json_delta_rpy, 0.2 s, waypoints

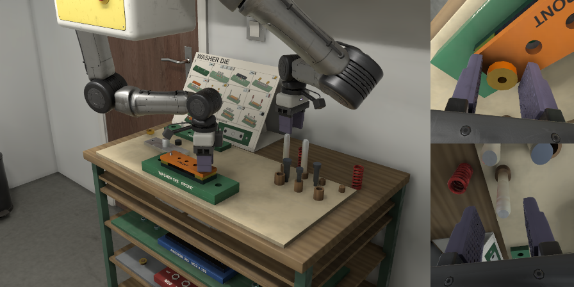R 421 -187 163, 0 0 -100, -100 1 0, 44. L 175 -76 94, 0 0 -100, 78 62 0, 41. Base. Camera -620 -875 635, 66 64 -39, 69 -73 -1

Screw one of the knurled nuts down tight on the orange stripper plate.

{"right": {"position": {"x": -0.1, "y": 0.2, "z": -0.1}}, "left": {"position": {"x": -0.1, "y": 0.0, "z": 0.0}, "rotation": {"roll": -0.2, "pitch": -0.3, "yaw": 29.0}}, "base": {"forward": 0.0, "left": -0.1, "turn_left": 0.0}}
